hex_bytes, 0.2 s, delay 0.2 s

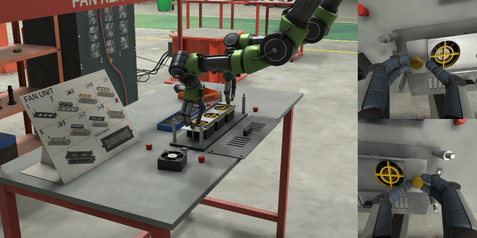R 206 560 1913, -1 100 1, 32 -1 95, 14, tips 0 -18 144, 12 15 146, -12 12 144. L 46 559 1611, -1 100 0, 65 0 76, 33, tips 0 26 146, 12 -24 146, -12 -24 146. Base. Camera 647, 0 32 95, 100 1 0

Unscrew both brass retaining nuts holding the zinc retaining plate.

7FE804802805802314FF8800800800800800800800800800800800800811808CCABCE800800800800800800800800800800800800
